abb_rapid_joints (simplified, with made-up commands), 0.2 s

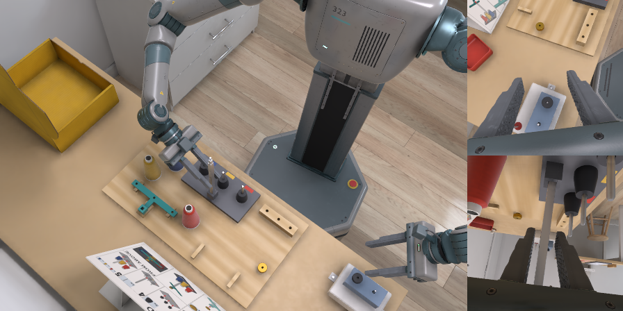R joints 8 51 -27 106 -81 58 112, 482 -214 145, 14 81 -57, -99 17 0, 30. L joints 30 63 -35 119 -94 69 -30, 520 276 261, 19 -54 -82, -94 -34 1, 64. Torso joints 883. Camera 969 92 1403, -42 -20 -89, -48 88 2
T_ROB_R: MoveAbsJ [8.2,51.5,-26.6,106.3,-81.3,57.5,112.5], v10, fine, tool0;
T_ROB_R: g_MoveTo 30.1;
T_ROB_L: MoveAbsJ [30.3,63.3,-34.9,118.9,-93.8,69.1,-29.9], v10, fine, tool0;
T_ROB_L: g_MoveTo 63.8;
Set_torso [883.1];

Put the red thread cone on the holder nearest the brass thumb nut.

T_ROB_R: MoveAbsJ [7.3,53.6,-24.9,106.9,-79.0,58.0,111.6], v80, fine, tool0;
T_ROB_L: MoveAbsJ [31.3,60.7,-36.2,119.8,-96.7,69.9,-27.0], v80, fine, tool0;
